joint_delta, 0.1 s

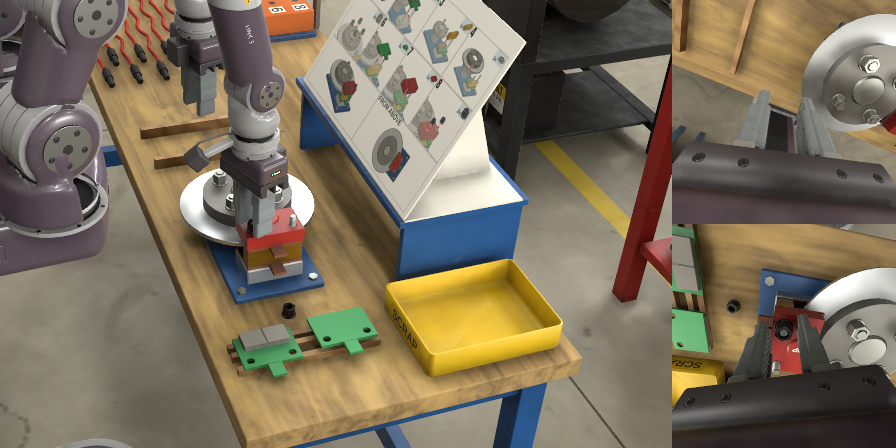R joints -16 19 34 113 -1 14 -1, 352 -109 117, 1 0 -100, -30 95 0, 30. L joints -8 11 28 118 -1 23 -159, 354 147 173, 0 1 -100, 21 -98 -1, 32. Torso joints 752. Base. Camera -112 -1325 1070, 35 72 -59, 91 -40 6

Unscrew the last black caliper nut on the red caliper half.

R501498502501510498759500 B500500500
